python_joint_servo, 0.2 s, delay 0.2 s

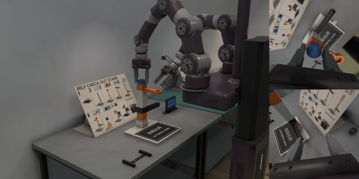R joints 12 11 67 73 -105 -49 -140, 475 -111 226, 30 68 -67, 92 -40 0, 67. L joints -11 17 20 101 0 41 126, 431 114 290, 0 0 -100, -91 -42 0, 49. Torso joints 816. Base. Camera -547 1308 676, 63 -73 -27, -76 -65 -1
right.servo_j([0.209, 0.186, 1.169, 1.273, -1.838, -0.854, -2.449])
right.gripper.move(0.067)
left.servo_j([-0.199, 0.301, 0.358, 1.765, 0.002, 0.713, 2.201])
left.gripper.move(0.049)
torso.move(0.816)
base.move(0.000, 0.000, 0.000)

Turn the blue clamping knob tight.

right.servo_j([0.209, 0.187, 1.168, 1.273, -1.838, -0.854, -2.449])
left.servo_j([-0.199, 0.302, 0.361, 1.761, 0.001, 0.714, 2.792])
left.gripper.move(0.034)
